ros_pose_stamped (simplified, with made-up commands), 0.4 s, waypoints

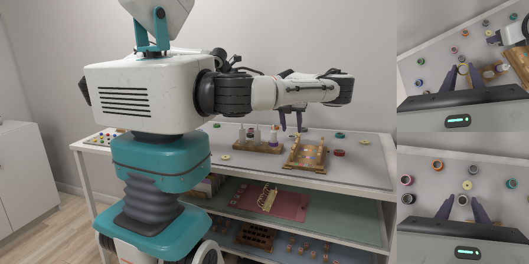R 639 -236 61, 42 0 -91, 1 -100 0, 53. L 546 -41 170, 49 -13 -86, -26 -97 0, 36. Base. Camera -515 -503 476, 79 52 -33, 52 -85 -9
right_pose: {position: {x: 0.6390, y: -0.2362, z: 0.0612}, orientation: {x: -0.977, y: -0.003, z: -0.213, w: 0.000}}
right_gripper: {position: 0.0532}
left_pose: {position: {x: 0.5455, y: -0.0406, z: 0.1697}, orientation: {x: 0.957, y: -0.126, z: 0.258, w: 0.032}}
left_gripper: {position: 0.0358}
base: {forward: 0.0000, left: 0.0000, turn_left: 0.000}

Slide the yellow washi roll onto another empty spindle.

right_pose: {position: {x: 0.6428, y: -0.2386, z: 0.0572}, orientation: {x: -0.976, y: -0.002, z: -0.218, w: -0.001}}
left_pose: {position: {x: 0.4917, y: -0.0676, z: 0.1447}, orientation: {x: 0.959, y: -0.122, z: 0.253, w: 0.032}}
left_gripper: {position: 0.0337}
base: {forward: -0.0004, left: 0.0000, turn_left: 0.000}
